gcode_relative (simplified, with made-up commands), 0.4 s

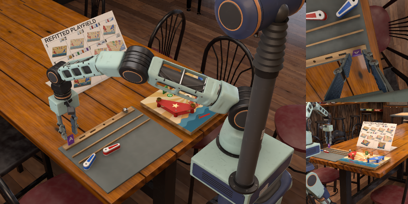R 620 276 82, 1 0 -100, 4 100 0, 36. Base. Camera -446 907 1154, 55 -57 -61, -72 -69 0

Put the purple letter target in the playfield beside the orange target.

G91 G1 X0.5 Y-0.5 Z-17.7
